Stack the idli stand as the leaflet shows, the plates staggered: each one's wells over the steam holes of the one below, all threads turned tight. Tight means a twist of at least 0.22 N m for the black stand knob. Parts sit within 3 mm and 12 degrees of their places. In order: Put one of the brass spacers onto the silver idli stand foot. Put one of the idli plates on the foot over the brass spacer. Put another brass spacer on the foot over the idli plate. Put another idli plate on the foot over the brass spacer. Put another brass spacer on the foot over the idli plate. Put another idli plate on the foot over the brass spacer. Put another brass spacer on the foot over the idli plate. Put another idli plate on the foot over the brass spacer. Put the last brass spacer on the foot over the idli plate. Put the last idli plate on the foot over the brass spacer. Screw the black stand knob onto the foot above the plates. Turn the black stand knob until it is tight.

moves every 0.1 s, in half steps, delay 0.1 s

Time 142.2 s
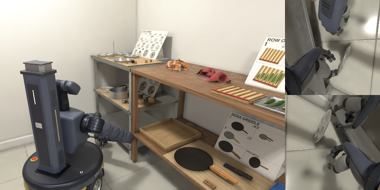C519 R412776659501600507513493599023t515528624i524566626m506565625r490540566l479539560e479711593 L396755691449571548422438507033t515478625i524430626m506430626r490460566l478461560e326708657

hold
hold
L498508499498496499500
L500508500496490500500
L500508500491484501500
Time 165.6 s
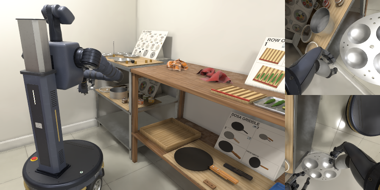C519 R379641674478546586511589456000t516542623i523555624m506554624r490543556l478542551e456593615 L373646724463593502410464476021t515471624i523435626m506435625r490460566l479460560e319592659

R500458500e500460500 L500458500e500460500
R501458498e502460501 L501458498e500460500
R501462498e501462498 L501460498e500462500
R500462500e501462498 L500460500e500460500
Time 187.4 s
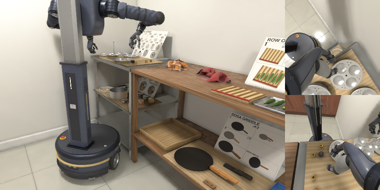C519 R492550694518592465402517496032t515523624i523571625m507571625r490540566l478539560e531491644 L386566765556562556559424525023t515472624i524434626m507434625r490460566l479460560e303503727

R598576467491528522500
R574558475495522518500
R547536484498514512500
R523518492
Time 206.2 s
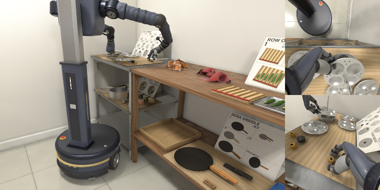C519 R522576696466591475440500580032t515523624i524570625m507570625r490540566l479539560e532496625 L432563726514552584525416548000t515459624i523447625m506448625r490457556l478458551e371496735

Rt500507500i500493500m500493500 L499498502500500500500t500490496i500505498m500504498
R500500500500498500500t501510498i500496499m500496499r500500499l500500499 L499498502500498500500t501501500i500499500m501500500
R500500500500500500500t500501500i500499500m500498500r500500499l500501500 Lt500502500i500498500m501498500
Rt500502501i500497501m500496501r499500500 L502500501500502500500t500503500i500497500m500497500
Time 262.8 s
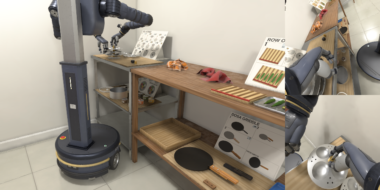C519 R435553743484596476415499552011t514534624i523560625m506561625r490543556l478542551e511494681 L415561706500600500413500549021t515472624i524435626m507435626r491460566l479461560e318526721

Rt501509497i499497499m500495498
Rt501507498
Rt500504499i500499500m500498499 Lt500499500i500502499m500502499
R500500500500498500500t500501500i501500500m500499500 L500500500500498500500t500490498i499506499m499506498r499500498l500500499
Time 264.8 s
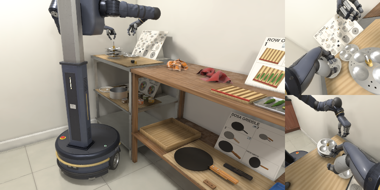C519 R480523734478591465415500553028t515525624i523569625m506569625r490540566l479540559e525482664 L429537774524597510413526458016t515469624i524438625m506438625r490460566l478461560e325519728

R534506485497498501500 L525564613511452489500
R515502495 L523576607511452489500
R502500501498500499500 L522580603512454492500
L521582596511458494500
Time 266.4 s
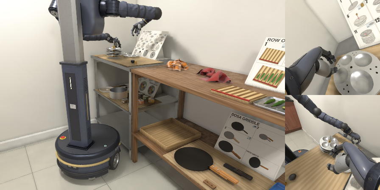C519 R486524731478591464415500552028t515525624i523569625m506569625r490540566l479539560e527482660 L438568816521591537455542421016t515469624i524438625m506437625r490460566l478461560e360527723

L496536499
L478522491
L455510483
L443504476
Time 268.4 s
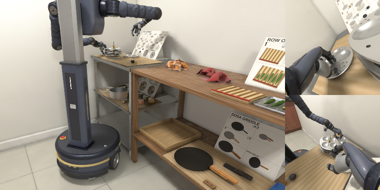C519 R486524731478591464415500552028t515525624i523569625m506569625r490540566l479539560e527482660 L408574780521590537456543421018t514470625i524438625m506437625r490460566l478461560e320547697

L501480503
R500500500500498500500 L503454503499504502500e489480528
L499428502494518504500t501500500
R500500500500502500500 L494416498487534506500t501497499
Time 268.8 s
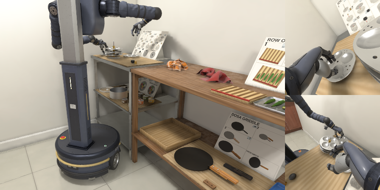C519 R486524731478591464414500551028t515525624i523569625m506569625r490540566l479539560e527482660 L408567780521591536453541422026t514476625i524435625m506435625r490460566l478461560e319545700

L491426495484546509500
L491442495482554512500e459408572
L492448499481560516500e484418564
L494446500480564518500e507426560
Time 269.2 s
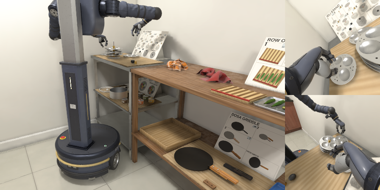C519 R486524731478591464415500552028t515525624i523569625m506569625r490540566l479539560e527483660 L406553779522596516425527440023t515473624i524435625m506435625r490460566l478461560e309528715

L497444497483566521500e527434558
R500500500 L498444495487570523500
R493506508503502499500 L498448493489572524500
R479516520505506498500 L499456491492570527500
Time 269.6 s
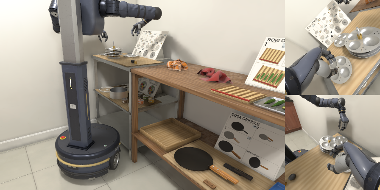C519 R486524731478591464415500553028t515525624i523569625m506569625r490540566l479539560e527482660 L405542777508600497402508483023t515473624i524435625m506435625r490460566l478461560e314513728

R463534541508510495500 L499464491496570528500
R443552564512516492500 L497474492500572528500
R427562577513520488500e474518546 L497484490504572527500
R421566583516522487500e468512554 L496492488509570527500
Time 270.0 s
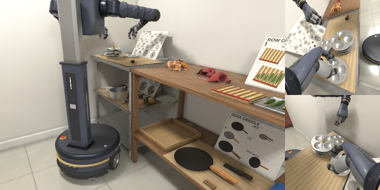C519 R476533742480594472420500560028t515525624i523569625m506569625r490540566l479539560e524485665 L403535775485599497408487537023t515473624i524435625m506435625r490460566l478461560e330502737

R419568587518524488500 L494500487511570526500
R419570587517524485500 L494508487514570525500
R419570587517524485500 L495516485517570522500e524474505
R419570589517524485500 L493524484521570519500e502468505
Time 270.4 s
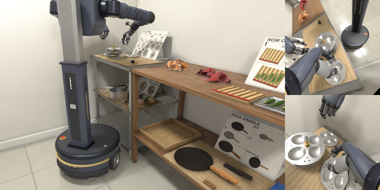C519 R459549762486598486432501573028t515525624i523569625m506569625r490540566l479539560e515489678 L402535773471594519444467576023t515473624i524435625m506435625r490460566l478461560e342496740

R419568587515522484500 L489534485522572515500e490476505
R421568583515522484500 L487544484523572513500
R432556570512518485500 L487550484524570509500
R453538550509514488500 L488558487526570506500
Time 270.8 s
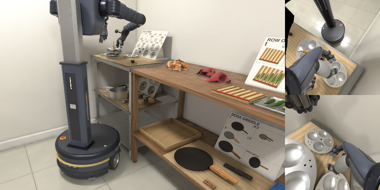C519 R442564781496600496445501583028t515525624i523569625m506569625r490540566l479539560e497493694 L400543771480584550495448585023t515473624i524435625m506435625r490460566l478461560e340492741

R476522529507510494500 L486562486525572501500
R491510513 L484562485526572499500
L485562488526570495500
R500500500501500498500 L485560490523568492500
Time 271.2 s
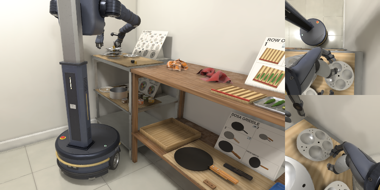C519 R437568787499600500449500586028t515525624i523569625m506569625r490540566l479539560e487495700 L398557769513572569538432563023t515473624i524435625m506435625r490460566l478461560e330497739

L486550492518558492500
L490536494514540492500
L495520496508524495500
L499508497
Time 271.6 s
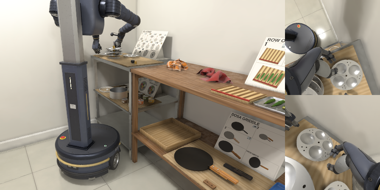C519 R437568787500600500449500586028t515525624i523569625m506569625r490540566l479539560e487495700 L396566767543561566553423536023t515473624i524435625m506435625r490460566l478461560e317500734

L500502500500502500500
hold
L500500500500500500500
hold
hold
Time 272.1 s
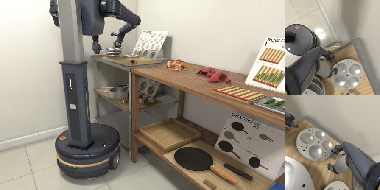C519 R437568787500600500449500586028t515525624i523569625m506569625r490540566l479539560e487495700 L396567767545560566554423534023t515473624i524435625m506435625r490460566l478461560e316501734

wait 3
L502498501
hold
hold
L501500498
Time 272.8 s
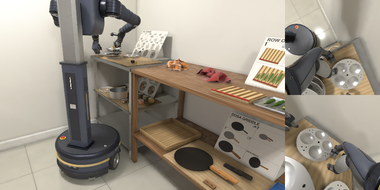C519 R437568787500600500449500586028t515525624i523569625m506569625r490540566l479539560e487495700 L397566767545560566554423534023t515473624i524435625m506435625r490460566l478461560e316501734

R500502500
R500512500
R498524499 L500500500500498500500
R499528497
R500526500 L501502503500502500500
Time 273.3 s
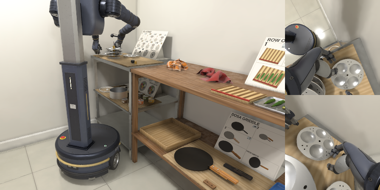C519 R437572786500600500449500586028t515525624i523569625m506569625r490540566l479539560e486497700 L397566767545560566553423535023t515473624i524435625m506435625r490460566l478461560e316501734

R500524500 L507506509
R499522497 L514512518
R499516497 L520516525
Ri501502501 L522518528
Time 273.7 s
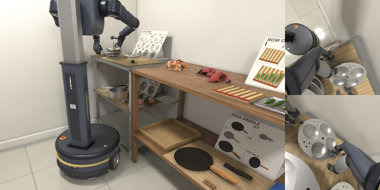C519 R437576787500600500449500586027t515525624i523567625m506569625r490540566l479539560e484500700 L399568770545560566554423534023t515473624i524435625m506435625r490460566l478461560e318501734

Ri501503501 L520518527
R501510498 L517514524
Ri501504501 L509508514
Ri501505502
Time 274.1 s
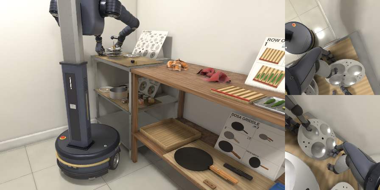C519 R437576787500600501449499586027t515525624i523566625m506569625r490540566l479539560e484500700 L403572775545560566554423534023t515473624i524435625m506435625r490460566l478461560e324503735

hold
Ri501506502 L499500502
hold
Ri501507501
L499502504
Ri501508501 L498502506
hold
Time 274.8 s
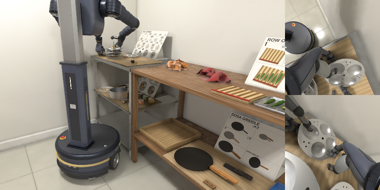C519 R437575787500600501449499586027t515525624i524567625m506569625r490540566l479539560e484500699 L403572776545560566554423534023t515473624i524435625m506435625r490460566l478461560e324503735

hold
Ri501508502
hold
R499502502500500500500i501509502
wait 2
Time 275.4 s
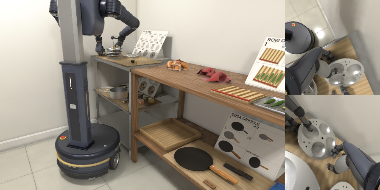C519 R437575787499600501449499586030t515525624i524572626m506569625r490540566l479539560e485500699 L403572776545560566554423534023t515473624i524435625m506435625r490460566l478461560e324503735

hold
Ri501503500
R500500500500500500500
Ri500502500
Ri500501500
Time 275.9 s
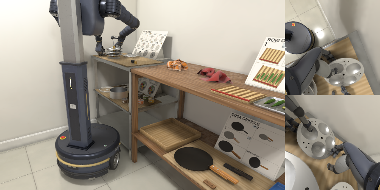C519 R437575787499600501449499586030t515525624i524573626m506569625r490540566l479539560e485500699 L403572776545560566554423534023t515473624i524435625m506435625r490460566l478461560e324503735

Ri499500500
R500500500i500499500
hold
Ri500498499
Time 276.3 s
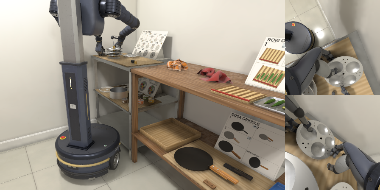C519 R437575787499600501449498586030t515525624i524572626m506569625r490540566l479539560e485500699 L403572776545560566554423534023t515473624i524435625m506435625r490460566l478461560e324503735

hold
Rt500498500i499499499m500502500 Lt500498500i500502500m500502500
R499506497 Lt500495500i500505500m500505500
R499512497498498499500 L502500501i500506500
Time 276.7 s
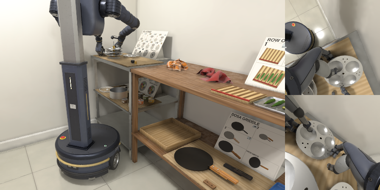C519 R437575787499600501449499586029t515525624i524570625m506569625r490540566l479539560e485500699 L403572776545560566554423534023t515472624i524435626m506434625r490460566l478461560e324503735

R499512497i500501501 Lt500495500i500506500m500505500
R499508497498500499500 L500500500500502500500t500495500i500506500m500505500
Ri501501501 Li500506500m500505500
Lt499495500i499506500m500505500
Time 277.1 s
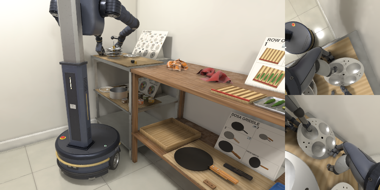C519 R437576787499600501449499586032t515523624i523570625m506571625r490540566l479539560e484501699 L403572776546560565554423534010t516466625i524442626m506441626r490460566l478461560e324503735

Lt499495500i499502500m500505500
L501500503t500495500i499501499m500501500
Ri501502501 Lt500495500
Lt501490496i499509497m500507496r500500499l501500499
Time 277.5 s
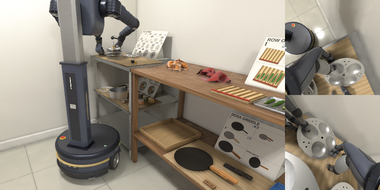C519 R437576787499600501449499586032t515523624i523570625m506571625r490540566l479539560e484501699 L403572776546560565554423534001t515461625i524445626m506445626r490460566l478461560e324503735

Lt503476489i497517494m499515493r500500497l501500497
Lt505465479i495523490m498521488
Lt505463478r500500497l501500497
Li494521490r500500497l501500497
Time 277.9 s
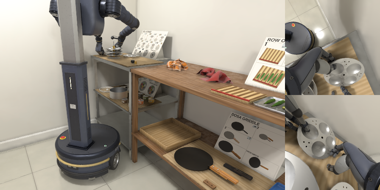C519 R437576787499600501449499586032t515523624i523570625m506571625r490540566l479539560e485501699 L403572776546560565554423534000t515459624i525447626m506447625r490460564l479461558e324503735

R508496497 Lt506463478
R520476497i501503500 Lr500500497l500500498
R551452496499498497500 Lr500499497l500500498
R583438489501494498500i500499500
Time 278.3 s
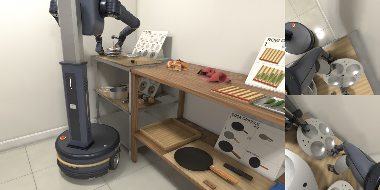C519 R439574787500600500449500586032t515523624i524572626m506571625r490540566l479539560e487500699 L403572776546561565554423534000t514459624i523447626m507447625r490460561l479461555e324503735

R599450461500476500500 Li495521489r500499498l500499498
R598472424499456502500e587500435
R594488401499444502500e584506425 L501486498
R589494393500440500500e574506426 L501470498i494519490r500499499l500499499
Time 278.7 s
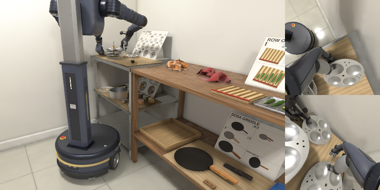C519 R459564778500600500434500576032t515523624i524571626m506571625r490540566l479539560e503496689 L403572776546561565554423534000t514459624i525449625m507447625r490459558l479460552e324503735

R582496388498438499500 L499456497
R575496383497436501500 L499448497501498498500
R566498378497434501500 L505438491502492494500t507462478r499499499l500499499
R559500375497434501500 L511426483501486492500
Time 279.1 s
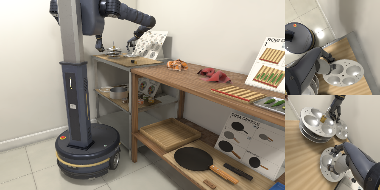C519 R478562754501600501408500538032t515523624i524571626m506571625r490540566l479539560e518497672 L403563776546560565554423534000t514459624i523448625m507447625r490459557l478459551e323499736

R548502371497434501500e535488436 L516422474502480490500
R539504365497434501500e533484438 L521422467502476488500
R527506363498434499500e528488432 L528426460503472486500
R517508361498434499500e524490432 L534434451504468484500
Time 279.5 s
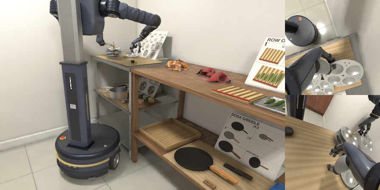C519 R489562725500600501401500489032t515523624i524571626m506571625r490540566l479539560e526495656 L406547771540556572542419540000t514459624i523448625m507447625r490458556l478458551e323494738

R506508361496436499500e521484435 L544446436505464482500
R498510360496436499500e517486434 L553460424507460481500
R494510365497438501500e513484439 L550478431508464484500
R492510370497442501500 L538492446507474488500
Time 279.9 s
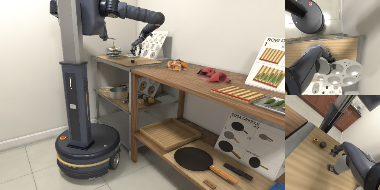C519 R491564695500600501418501443032t515523624i524571626m506571625r490540566l479539560e531492641 L415534758526550583520413546000t514459624i523448625m507447625r490458556l478458551e335493740

R491508396498454499500 L520500469505486493500
R492506426496468499500 L507500488
R494504459496482499500
R496502483
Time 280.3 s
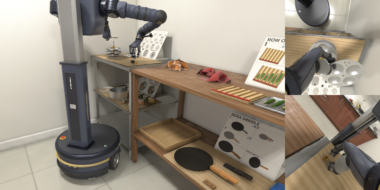C519 R490566672500600501442501418032t515523624i524571626m506571625r490540566l479539560e533489629 L421533750518545587509411544000t514459624i523448625m507447625r490458556l478458551e344495740

Lt508462477r500499499
hold
hold
hold
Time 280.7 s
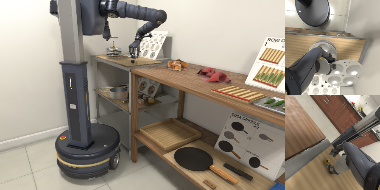C519 R489566670500600500444500417032t515523624i524571626m506571625r490540566l479539560e533489629 L421533750518546587509411545000t514459624i523448626m507447625r490457556l478458551e344495740

hold
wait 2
L499498497
hold
L499500497
